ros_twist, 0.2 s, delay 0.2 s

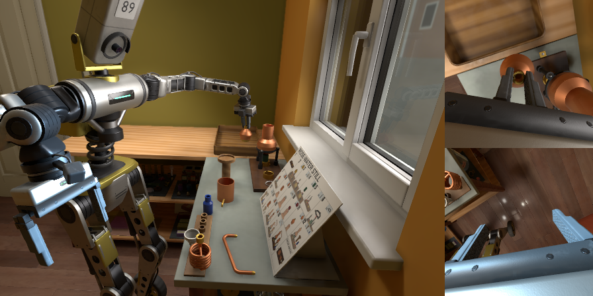R 324 -400 263, 20 0 -98, 0 -100 0, 110. L 374 635 205, 6 25 -97, 97 -23 0, 20. Base. Camera 695 -657 579, -31 88 -36, 94 34 2

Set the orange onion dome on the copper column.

right_twist: {linear: {x: 0.000, y: 0.000, z: 0.000}, angular: {x: 0.00, y: 0.00, z: 0.00}}
right_gripper: {position: 0.110}
left_twist: {linear: {x: 0.125, y: -0.011, z: 0.196}, angular: {x: 0.00, y: 0.00, z: 0.00}}
left_gripper: {position: 0.000}
cmd_vel: {linear: {x: 0.000, y: 0.000}, angular: {z: 0.00}}
